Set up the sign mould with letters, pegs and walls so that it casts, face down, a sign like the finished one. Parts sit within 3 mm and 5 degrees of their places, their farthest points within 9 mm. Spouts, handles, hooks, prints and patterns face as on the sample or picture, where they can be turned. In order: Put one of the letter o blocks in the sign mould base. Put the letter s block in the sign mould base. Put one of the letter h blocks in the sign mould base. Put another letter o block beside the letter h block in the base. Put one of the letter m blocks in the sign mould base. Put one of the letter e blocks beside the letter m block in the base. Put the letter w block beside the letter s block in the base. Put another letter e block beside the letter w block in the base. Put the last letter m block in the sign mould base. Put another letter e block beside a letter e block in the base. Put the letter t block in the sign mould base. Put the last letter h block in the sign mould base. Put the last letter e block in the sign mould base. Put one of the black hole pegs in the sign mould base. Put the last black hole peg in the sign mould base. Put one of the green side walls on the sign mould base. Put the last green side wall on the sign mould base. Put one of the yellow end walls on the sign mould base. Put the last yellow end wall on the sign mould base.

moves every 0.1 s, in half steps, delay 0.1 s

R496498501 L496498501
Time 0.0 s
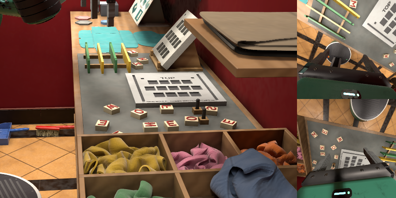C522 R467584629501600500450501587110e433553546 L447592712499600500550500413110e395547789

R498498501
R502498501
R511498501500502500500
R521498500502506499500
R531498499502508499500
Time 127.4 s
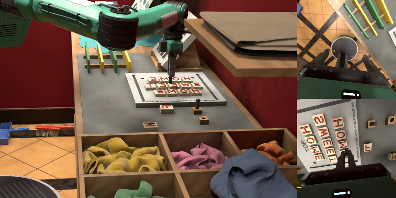C522 R522633654501600500516500401011e484576568 L410591737499600499573500432110e365546817

R435498608e544530575
R436498610e545528583
R439498607e543528590
R440500603e539524591
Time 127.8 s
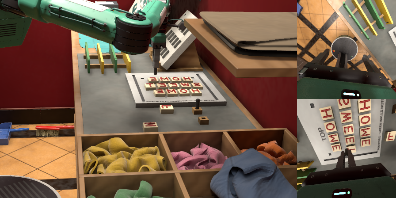C522 R510633675501600500516500401011e491580580 L410591737499600500573500432110e365546817

R446506588e530522581
R458514570e520524569
R474520541
R490520515
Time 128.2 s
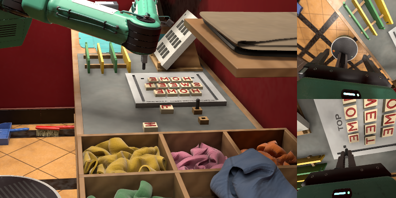C522 R500636693501600500516500401011e498586599 L410591738499600499573500432110e365546817

R496512501
hold
hold
hold
hold
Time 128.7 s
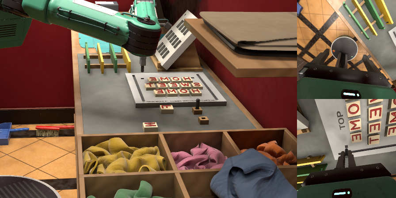C522 R500638693501600500516500401011e498587599 L410591738499600499573500432110e365546817

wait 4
R498512501
R500524500
R500528500
R498524499
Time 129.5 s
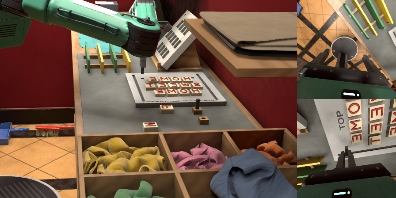C522 R500640693501600500516500401011e498588599 L410591738499600499573500432110e365546817

R498518499
R498512499
R498510501
R498512501
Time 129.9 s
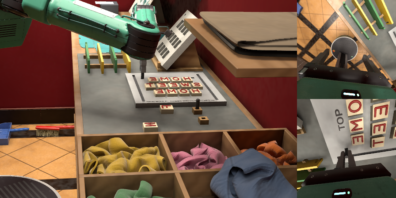C522 R500645693501600500516500401011e497590599 L410591738499600499573500432110e365546817

R498516499
R498518499
R498516499
hold
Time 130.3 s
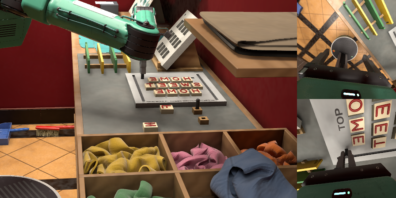C522 R500646693501600501516500401011e497590599 L410591737499600499573500432110e365546817

R498510499
R498506499
R498504499
hold
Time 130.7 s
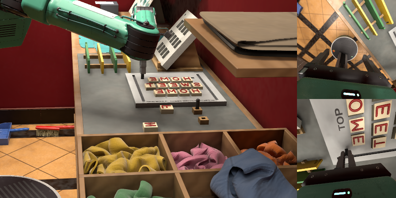C522 R500646693501600500516500401011e497591599 L410591738499600499573500432110e365546817

hold
R498500499
R498498499
R498496499
hold
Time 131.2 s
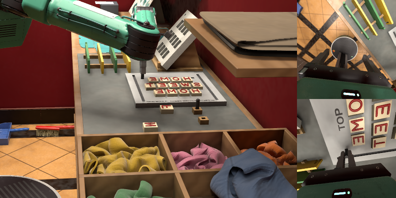C522 R500646693501600500516500401011e497590599 L410591738499600499573500432110e365546817

hold
R498496499500500500523
R498498499
hold
hold
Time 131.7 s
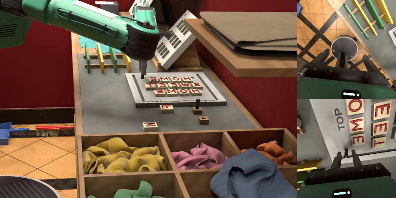C522 R500646693501600500516500401034e497590599 L410591737499600499573500432110e365546817

R498486501
R498464501
R507450488500494500500
R521452465500484500500
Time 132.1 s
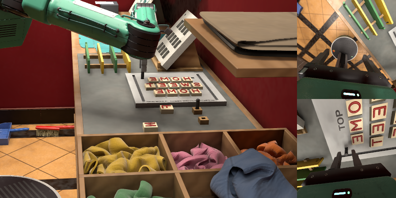C522 R501640692500600500518500402034e497588598 L410591738499600499573500432110e365546817

R540466436500472500500
R556482413500464500500
R565492400500458500500
R568496395500456500500
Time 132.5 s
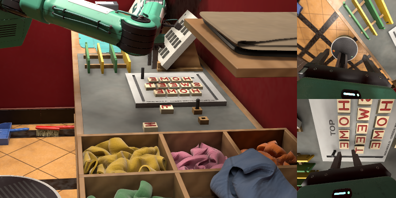C522 R510635678500600501538500408034e494584587 L410591737499600499573500432110e365546817

R570498395500454500500
R568498397499454498500
R570496395499454498500
R570496395499454498500
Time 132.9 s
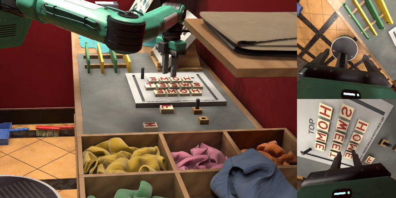C522 R526636655500600501566500425034e486578571 L410591737499600499573500432110e365546817

R568498395498454499500
R566498398498454499500
R562502405500458500500
R550512421500464500500
